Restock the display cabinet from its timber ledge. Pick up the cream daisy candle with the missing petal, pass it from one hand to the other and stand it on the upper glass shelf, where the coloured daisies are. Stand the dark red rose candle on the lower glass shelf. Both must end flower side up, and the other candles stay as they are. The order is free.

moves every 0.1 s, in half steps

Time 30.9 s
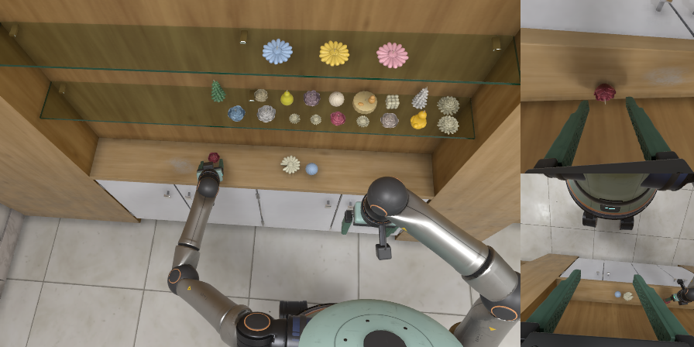C567 R543740314500600500400501509080e597707276 L435854412492571570401500489056e427808300

hold
hold
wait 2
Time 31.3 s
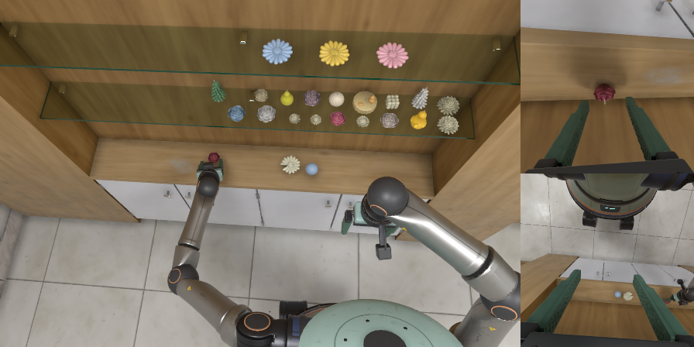C567 R543740314500600500400501509080e597707276 L435854412492571570401500489056e427808300

L504500499
hold
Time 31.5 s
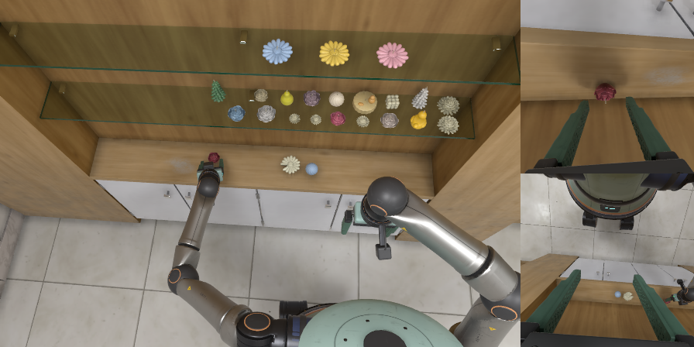C567 R543740314501600500400501509080e597707276 L436854412492571570401500489056e427808300

hold
hold
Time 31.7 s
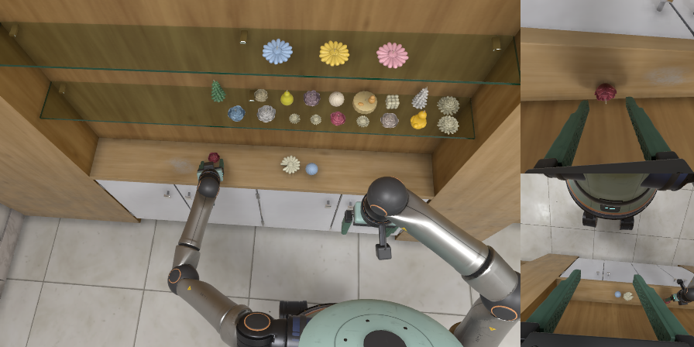C567 R543740314501600500400501509080e597707276 L436854412492571570401500489056e427808300

L502510510
L503518522
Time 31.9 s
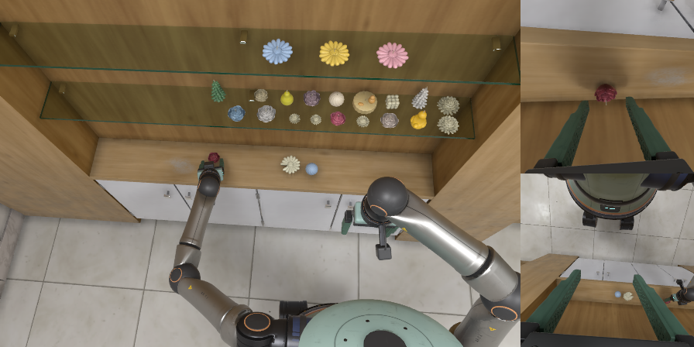C567 R543740314501600500400501509080e597707276 L436856413492571570401500489056e428808300

L505528532
L502532536
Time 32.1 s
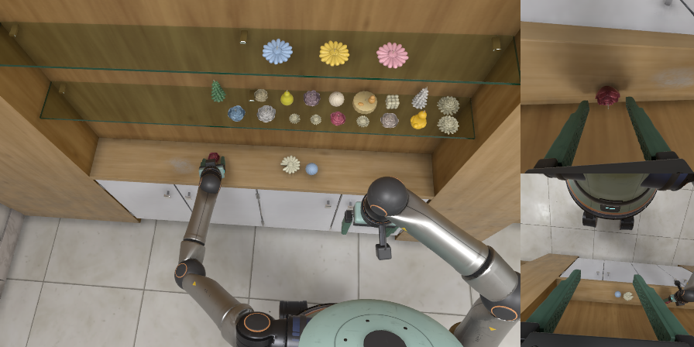C567 R543740314501600500400501509080e597707276 L436859417492571570401500489056e431809304

L501528530
L501524522500502500500
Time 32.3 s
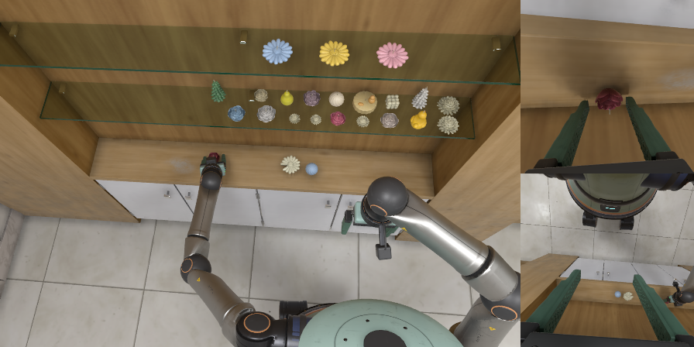C567 R543740314500600500400501509080e597707276 L436862420492571570401500489056e435810307

L500520516
L498512514
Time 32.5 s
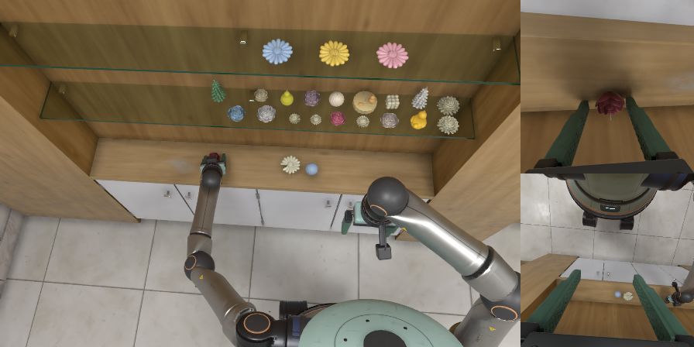C567 R543740314501600500400501509080e597707276 L436864422493571570401500490056e437811309

L499506508
hold
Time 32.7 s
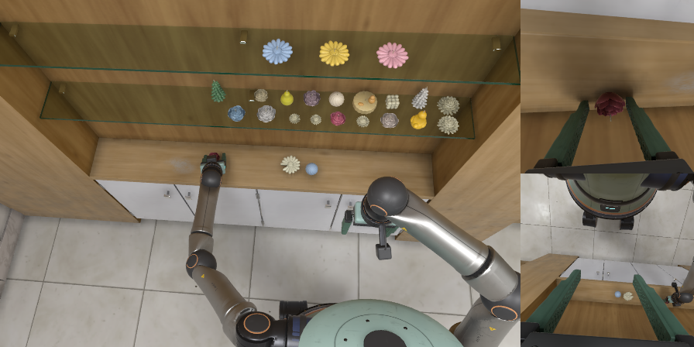C567 R543740314500600500400501509080e597707276 L436864423493571570401500490056e438811310

hold
hold
L500500500500500500493
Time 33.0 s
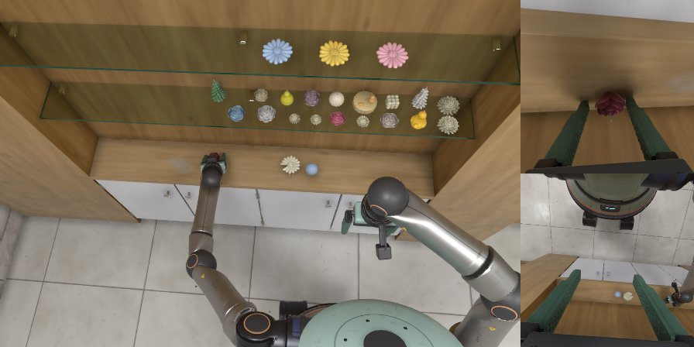C567 R543740314500600500400501509080e597707276 L436864423493571570401500490056e438811310

hold
hold
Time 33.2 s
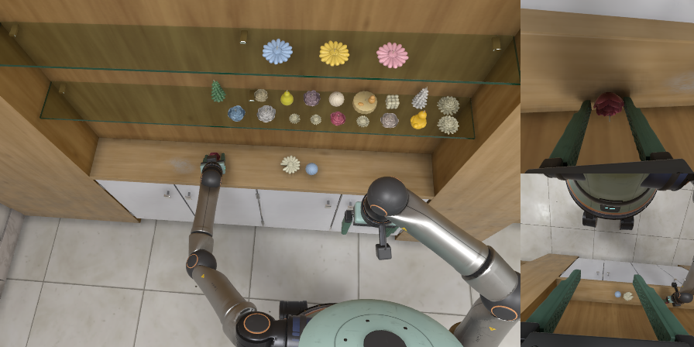C567 R543740314500600500400501509080e597707276 L436864423493571570401500490049e438811310

L500500500500500500493
hold
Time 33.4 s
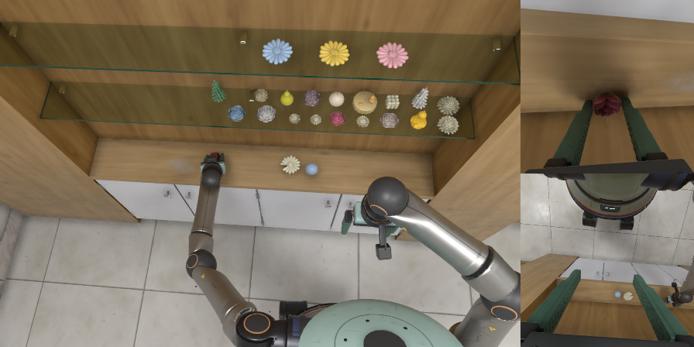C567 R543740314500600500400501509080e597707276 L436864423493571570401500490043e438811310

L500500500500500500493
hold
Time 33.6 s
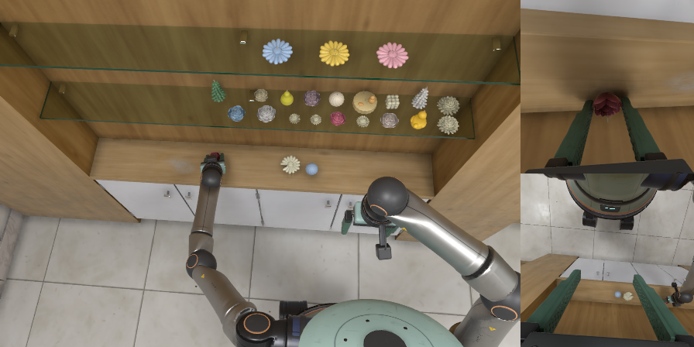C567 R543740314500600500400501509080e597707276 L436864423493571570401500490042e438811310

hold
L500492500
L500478500500500500493
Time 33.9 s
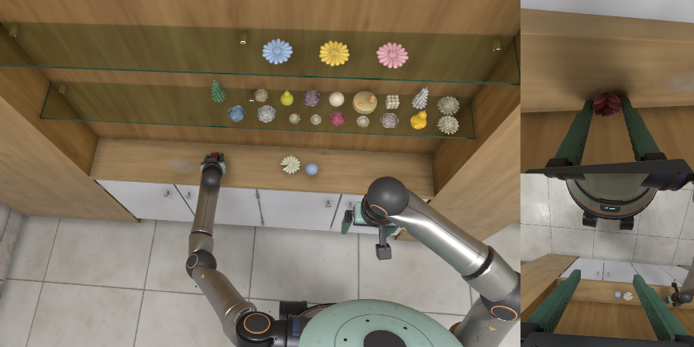C567 R543740315500600500400501509080e597707276 L436864423493571570401500490042e438810310

L500460500500498500504
L498444500
